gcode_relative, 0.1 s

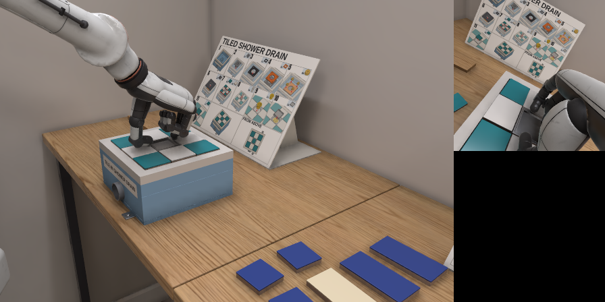R 420 -374 114, 15 9 -98, 54 -84 1, 27, tips 24 33 155, 24 98 157, 9 64 90, -14 60 80, -31 59 73. Base. Camera -471 -483 492, 91 -4 -41, -3 -100 1

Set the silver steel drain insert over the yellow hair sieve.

G91 G1 X0.0 Y0.0 Z0.0 A0.0 B0.0 C0.0 S29.8
M100 (thumb) -0.2 -1.1 0.3
M100 (index) -0.2 1.7 -0.1
M100 (middle) 0.0 -0.5 2.5
M100 (ring) 0.1 -1.2 1.6
M100 (little) 0.2 -1.0 1.5
